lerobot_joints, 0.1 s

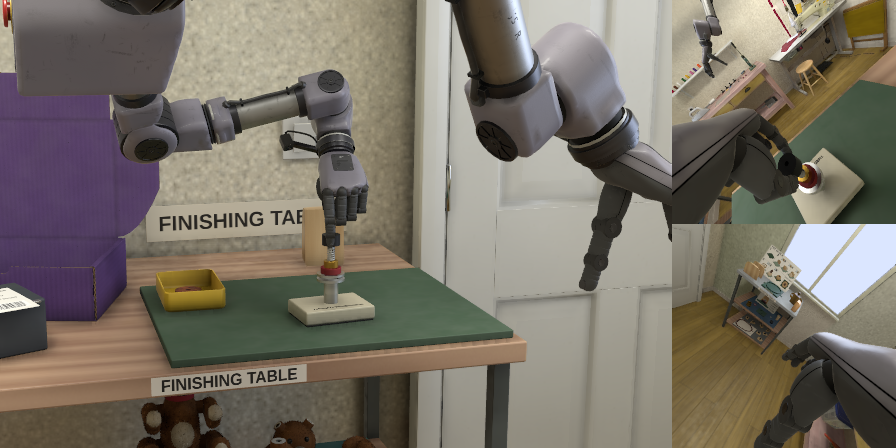R joints -45 118 120 16 -27 104, 487 -386 270, 0 0 -100, 100 0 0, 96, tips 15 -12 123, 26 105 124, 5 106 125, -16 106 122, -40 102 103. L joints 8 43 98 83 -101 -83, 396 387 153, 1 -3 -100, 13 99 -3, 14, tips 14 -26 124, 22 -65 125, 5 -45 62, -12 -42 56, -28 -40 51. Torso joints 787. Base. Camera -78 -1260 524, 27 94 -20, 96 -28 0
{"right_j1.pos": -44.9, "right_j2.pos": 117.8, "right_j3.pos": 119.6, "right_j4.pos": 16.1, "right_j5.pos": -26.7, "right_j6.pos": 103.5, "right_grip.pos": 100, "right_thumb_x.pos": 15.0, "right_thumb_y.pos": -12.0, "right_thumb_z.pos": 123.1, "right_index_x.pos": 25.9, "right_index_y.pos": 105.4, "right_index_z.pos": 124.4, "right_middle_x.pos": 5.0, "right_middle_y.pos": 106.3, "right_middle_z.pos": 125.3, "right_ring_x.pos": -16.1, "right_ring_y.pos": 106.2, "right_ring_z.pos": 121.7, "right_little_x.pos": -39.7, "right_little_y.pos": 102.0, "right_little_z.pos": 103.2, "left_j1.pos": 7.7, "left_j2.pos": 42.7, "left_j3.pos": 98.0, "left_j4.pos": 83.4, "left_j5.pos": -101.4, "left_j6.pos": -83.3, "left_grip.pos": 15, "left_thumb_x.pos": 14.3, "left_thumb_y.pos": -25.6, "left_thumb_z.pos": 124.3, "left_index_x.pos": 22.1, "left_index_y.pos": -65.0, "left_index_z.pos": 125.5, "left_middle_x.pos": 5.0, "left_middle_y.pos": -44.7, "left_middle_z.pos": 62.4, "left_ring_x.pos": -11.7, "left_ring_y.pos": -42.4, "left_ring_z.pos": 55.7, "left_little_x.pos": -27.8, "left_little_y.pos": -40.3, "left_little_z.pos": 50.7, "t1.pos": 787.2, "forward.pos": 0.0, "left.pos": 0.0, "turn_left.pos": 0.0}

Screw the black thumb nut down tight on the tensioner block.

{"right_j1.pos": -44.9, "right_j2.pos": 117.7, "right_j3.pos": 119.6, "right_j4.pos": 16.2, "right_j5.pos": -26.7, "right_j6.pos": 103.5, "right_grip.pos": 100, "right_thumb_x.pos": 15.0, "right_thumb_y.pos": -12.0, "right_thumb_z.pos": 123.1, "right_index_x.pos": 25.9, "right_index_y.pos": 105.4, "right_index_z.pos": 124.4, "right_middle_x.pos": 5.0, "right_middle_y.pos": 106.3, "right_middle_z.pos": 125.3, "right_ring_x.pos": -16.1, "right_ring_y.pos": 106.2, "right_ring_z.pos": 121.8, "right_little_x.pos": -39.7, "right_little_y.pos": 102.0, "right_little_z.pos": 103.2, "left_j1.pos": 7.6, "left_j2.pos": 42.8, "left_j3.pos": 98.1, "left_j4.pos": 83.3, "left_j5.pos": -101.1, "left_j6.pos": -82.2, "left_grip.pos": 0, "left_thumb_x.pos": 14.4, "left_thumb_y.pos": -28.6, "left_thumb_z.pos": 123.8, "left_index_x.pos": 21.6, "left_index_y.pos": -63.0, "left_index_z.pos": 125.0, "left_middle_x.pos": 5.0, "left_middle_y.pos": -44.8, "left_middle_z.pos": 62.4, "left_ring_x.pos": -11.6, "left_ring_y.pos": -42.5, "left_ring_z.pos": 55.7, "left_little_x.pos": -27.4, "left_little_y.pos": -39.6, "left_little_z.pos": 51.2, "t1.pos": 787.3, "forward.pos": 0.0, "left.pos": 0.0, "turn_left.pos": 0.0}
